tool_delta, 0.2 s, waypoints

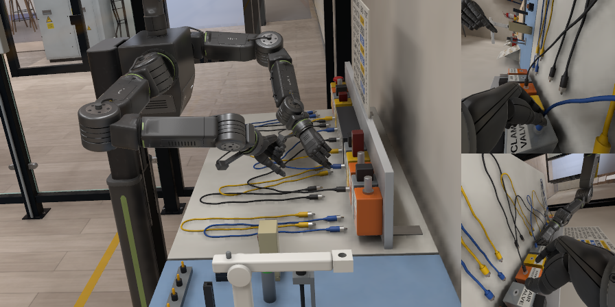R 72 550 1226, 64 76 -4, 11 -3 99, 20, tips 13 17 105, 13 62 106, 5 37 62, -8 34 55, -18 32 50. L 221 656 1455, 64 77 -9, 11 3 99, 0, tips 10 -31 106, 14 -44 106, 6 -38 53, -8 -36 47, -18 -35 43. Base. Camera 721, -4 38 93, 100 10 0

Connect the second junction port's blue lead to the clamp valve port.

R500500500500500500499t500499500i500500500m500500500l500500500 L503500495500500500503t502509500i499485501m500501508r500503505l501501504 B500500500
